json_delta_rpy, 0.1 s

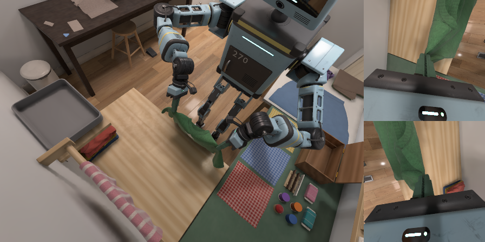R 555 -117 1031, 43 25 -87, 90 0 44, 3. L 557 163 1030, 43 -25 -87, -90 -2 -44, 2. Base. Camera 916 118 1709, -44 -21 -87, -65 75 14

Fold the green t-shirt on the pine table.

{"right": {"grip": 0.05}, "left": {"grip": 0.01}}
